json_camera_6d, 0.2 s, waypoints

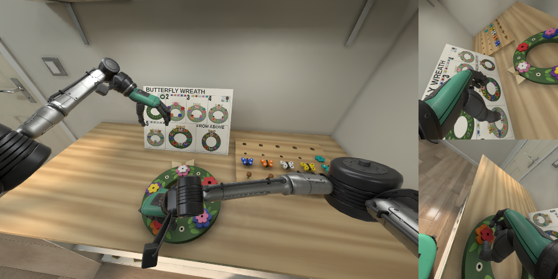R -143 243 412, -2 78 63, -92 -25 29, 22, tips 17 21 107, 17 72 108, 7 43 69, -10 41 60, -21 39 54. L -221 -68 568, 1 77 63, -100 6 -7, 78, tips 15 0 124, 21 -93 125, 4 -93 125, -12 -93 122, -27 -91 108. Base. Head 3 32. Camera 481, -1 -78 -63
{"right": {"position": [-0.143, 0.243, 0.412], "rotation": [-0.381, 0.573, -0.726, -0.924, -0.253, 0.286], "gripper": 0.022, "thumb": [0.017, 0.021, 0.107], "index": [0.017, 0.072, 0.108], "middle": [0.007, 0.043, 0.069], "ring": [-0.010, 0.041, 0.060], "little": [-0.021, 0.039, 0.054]}, "left": {"position": [-0.221, -0.068, 0.568], "rotation": [0.094, 0.630, -0.771, -0.996, 0.064, -0.069], "gripper": 0.078, "thumb": [0.015, 0.000, 0.124], "index": [0.021, -0.093, 0.125], "middle": [0.004, -0.093, 0.125], "ring": [-0.012, -0.093, 0.122], "little": [-0.027, -0.091, 0.108]}, "base": [0.000, 0.000, 0.000], "head": [0.050, 0.550]}

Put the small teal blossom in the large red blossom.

{"right": {"position": [-0.132, 0.227, 0.404], "rotation": [-0.381, 0.573, -0.726, -0.924, -0.253, 0.286], "gripper": 0.025, "thumb": [0.016, 0.019, 0.107], "index": [0.016, 0.074, 0.108], "middle": [0.007, 0.043, 0.074], "ring": [-0.010, 0.040, 0.064], "little": [-0.022, 0.039, 0.057]}, "left": {"position": [-0.220, -0.067, 0.568], "rotation": [0.093, 0.629, -0.772, -0.996, 0.064, -0.068], "gripper": 0.079, "thumb": [0.015, 0.000, 0.124], "index": [0.021, -0.093, 0.125], "middle": [0.004, -0.093, 0.125], "ring": [-0.012, -0.093, 0.122], "little": [-0.027, -0.095, 0.107]}, "base": [0.000, 0.000, 0.000], "head": [0.059, 0.543]}
